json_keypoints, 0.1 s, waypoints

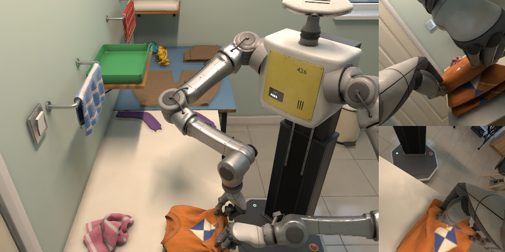R 512 45 79, 40 -40 -82, -57 59 -57, 0, tips 17 40 134, 17 60 135, 7 48 68, -11 46 60. L 603 135 78, 39 -40 -82, -58 59 -57, 0, tips 17 -40 135, 18 -62 137, 7 -49 68, -11 -46 60. Base. Camera 1108 549 984, -55 -61 -57, -74 67 -1
{"right": {"points": [463.9, 93.3, 177.3, 518.0, 38.9, 84.5, 506.5, 50.7, 73.1], "thumb": [16.8, 40.2, 134.4], "index": [17.4, 60.1, 135.1], "middle": [7.0, 48.3, 67.8], "ring": [-10.9, 46.5, 59.9]}, "left": {"points": [555.6, 184.0, 177.1, 597.2, 141.3, 72.5, 608.8, 129.5, 83.8], "thumb": [16.8, -40.5, 135.2], "index": [17.9, -61.5, 136.6], "middle": [7.3, -49.1, 67.8], "ring": [-10.7, -46.2, 60.3]}, "base": [0.0, 0.0, 0.000]}

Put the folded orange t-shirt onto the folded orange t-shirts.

{"right": {"points": [449.0, 98.8, 160.9, 503.5, 43.9, 68.6, 492.1, 55.6, 57.0], "thumb": [17.9, 49.3, 131.2], "index": [18.4, 52.1, 132.4], "middle": [7.0, 48.3, 67.7], "ring": [-10.8, 46.4, 60.2]}, "left": {"points": [540.8, 189.3, 160.7, 582.8, 146.2, 56.4, 594.4, 134.5, 67.8], "thumb": [17.8, -52.5, 131.2], "index": [18.9, -49.5, 132.6], "ring": [-10.7, -45.4, 61.1]}, "base": [0.0, 0.0, 0.001]}
